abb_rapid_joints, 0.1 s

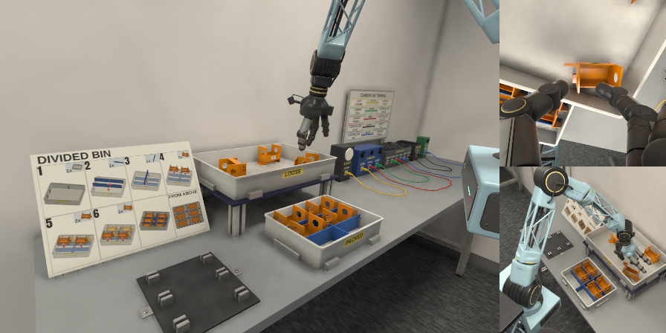R joints -15 33 -44 118 42 32 30, 636 -230 257, 18 -10 -98, 4 -99 11, 38, tips 0 -32 176, 30 125 157, 0 29 178, -30 124 157. Torso joints 603. Camera 232 717 454, 54 -79 -28, -82 -58 4
MoveAbsJ [-14.7,33.1,-44.3,117.8,42.3,31.7,29.8], vmax, fine, tool0;
g_MoveTo 37.5;
Set_thumb [0.0,-31.9,175.6];
Set_index [30.3,124.8,157.0];
Set_middle [0.0,29.0,177.8];
Set_ring [-30.3,124.3,157.2];
Set_torso [603.0];

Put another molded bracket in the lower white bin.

MoveAbsJ [-14.7,33.2,-44.1,117.9,42.5,31.4,29.7], vmax, fine, tool0;
g_MoveTo 38.2;
Set_thumb [0.0,-32.0,175.5];
Set_index [30.3,124.2,156.7];
Set_middle [0.0,29.1,177.7];
Set_ring [-30.3,123.8,157.3];
